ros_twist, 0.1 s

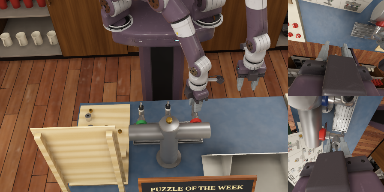R 384 119 245, 0 -1 -100, -93 -37 0, 29. L 352 316 317, -1 0 -100, -1 -100 0, 44. Base. Camera 1235 -33 1326, -64 -4 -76, 0 100 -5

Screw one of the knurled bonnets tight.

right_twist: {linear: {x: 0.000, y: 0.000, z: 0.000}, angular: {x: 0.00, y: 0.00, z: 0.00}}
right_gripper: {position: 0.039}
left_twist: {linear: {x: 0.000, y: 0.000, z: 0.000}, angular: {x: 0.00, y: 0.00, z: 0.00}}
left_gripper: {position: 0.044}
cmd_vel: {linear: {x: 0.000, y: 0.000}, angular: {z: 0.00}}
